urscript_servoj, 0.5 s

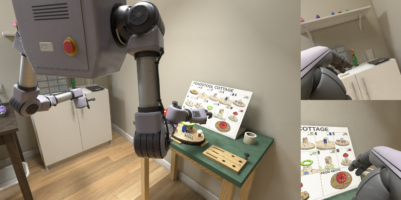R joints -22 9 100 -67 -43 128, 419 -401 135, 71 -12 -69, 22 -89 39, 85, tips 15 -2 125, 25 97 126, 5 98 125, -11 40 66, -27 37 59. L joints -10 24 100 127 44 -80, 500 453 108, 65 29 -70, -40 -66 -64, 96, tips 15 12 123, 26 -105 124, 5 -106 125, -16 -106 122, -40 -102 103. Torso joints 640. Base. Camera -450 -409 528, 89 31 -33, 33 -94 1
servoj([-0.3902, 0.1648, 1.7456, -1.1683, -0.7423, 2.2364]) # right
rq_move(29) # right
set_thumb([0.015, -0.002, 0.125]) # right
set_index([0.025, 0.097, 0.126]) # right
set_middle([0.005, 0.098, 0.125]) # right
set_ring([-0.011, 0.040, 0.066]) # right
set_little([-0.027, 0.037, 0.059]) # right
servoj([-0.1727, 0.4150, 1.7405, 2.2182, 0.7724, -1.4045]) # left
rq_move(0) # left
set_thumb([0.015, 0.012, 0.123]) # left
set_index([0.026, -0.105, 0.124]) # left
set_middle([0.005, -0.106, 0.125]) # left
set_ring([-0.016, -0.106, 0.122]) # left
set_little([-0.040, -0.102, 0.103]) # left
set_torso([0.640])
set_base([0.000, 0.000, 0.0000])

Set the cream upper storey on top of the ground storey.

servoj([-0.2493, 0.5415, 1.7056, -0.4117, -1.0365, 1.9664]) # right
rq_move(57) # right
set_thumb([0.015, 0.000, 0.124]) # right
set_index([0.025, 0.091, 0.125]) # right
set_middle([0.005, 0.092, 0.125]) # right
set_ring([-0.011, 0.040, 0.067]) # right
set_little([-0.027, 0.038, 0.059]) # right
servoj([-0.1716, 0.4147, 1.7402, 2.2182, 0.7731, -1.4056]) # left
